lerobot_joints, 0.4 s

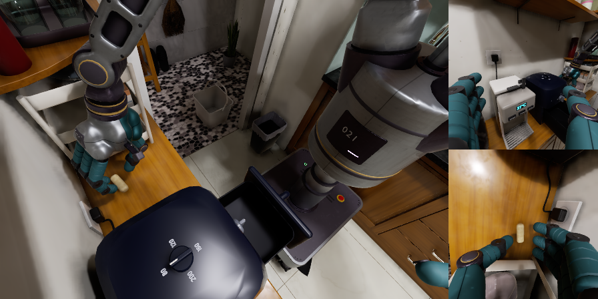R joints -6 61 -35 83 32 28 -49, 831 -345 102, 22 4 -97, 95 20 22, 49, tips 0 -40 232, 37 37 235, 0 37 235, -37 37 235. L joints 46 29 -7 133 94 77 -88, 601 335 412, 83 -55 -7, -55 -84 0, 202, tips 0 120 232, 37 -117 234, 0 -117 234, -37 -117 234. Torso joints 235. Camera 810 74 721, -40 -41 -82, -80 59 10
{"right_j1.pos": -6.2, "right_j2.pos": 60.7, "right_j3.pos": -34.5, "right_j4.pos": 82.9, "right_j5.pos": 31.7, "right_j6.pos": 27.9, "right_j7.pos": -48.8, "right_grip.pos": 24, "right_thumb_x.pos": 0.0, "right_thumb_y.pos": -40.4, "right_thumb_z.pos": 232.0, "right_index_x.pos": 36.8, "right_index_y.pos": 37.2, "right_index_z.pos": 234.6, "right_middle_x.pos": 0.0, "right_middle_y.pos": 37.2, "right_middle_z.pos": 234.6, "right_ring_x.pos": -36.8, "right_ring_y.pos": 37.2, "right_ring_z.pos": 234.6, "left_j1.pos": 45.6, "left_j2.pos": 29.0, "left_j3.pos": -6.9, "left_j4.pos": 133.0, "left_j5.pos": 93.8, "left_j6.pos": 76.9, "left_j7.pos": -88.2, "left_grip.pos": 100, "left_thumb_x.pos": 0.0, "left_thumb_y.pos": 119.6, "left_thumb_z.pos": 231.8, "left_index_x.pos": 36.8, "left_index_y.pos": -116.9, "left_index_z.pos": 234.5, "left_middle_x.pos": 0.0, "left_middle_y.pos": -116.9, "left_middle_z.pos": 234.5, "left_ring_x.pos": -36.8, "left_ring_y.pos": -116.9, "left_ring_z.pos": 234.5, "t1.pos": 234.8}

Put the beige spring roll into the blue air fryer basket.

{"right_j1.pos": -5.2, "right_j2.pos": 64.1, "right_j3.pos": -35.3, "right_j4.pos": 78.7, "right_j5.pos": 31.2, "right_j6.pos": 30.7, "right_j7.pos": -46.8, "right_grip.pos": 22, "right_thumb_x.pos": 0.0, "right_thumb_y.pos": -37.4, "right_thumb_z.pos": 232.0, "right_index_x.pos": 36.9, "right_index_y.pos": 35.1, "right_index_z.pos": 234.6, "right_middle_x.pos": 0.0, "right_middle_y.pos": 35.1, "right_middle_z.pos": 234.6, "right_ring_x.pos": -36.9, "right_ring_y.pos": 35.1, "right_ring_z.pos": 234.6, "left_j1.pos": 45.6, "left_j2.pos": 29.0, "left_j3.pos": -6.9, "left_j4.pos": 133.0, "left_j5.pos": 93.8, "left_j6.pos": 76.9, "left_j7.pos": -88.2, "left_grip.pos": 100, "left_thumb_x.pos": 0.0, "left_thumb_y.pos": 119.6, "left_thumb_z.pos": 231.8, "left_index_x.pos": 36.8, "left_index_y.pos": -116.9, "left_index_z.pos": 234.5, "left_middle_x.pos": 0.0, "left_middle_y.pos": -116.9, "left_middle_z.pos": 234.5, "left_ring_x.pos": -36.8, "left_ring_y.pos": -116.9, "left_ring_z.pos": 234.5, "t1.pos": 234.8}
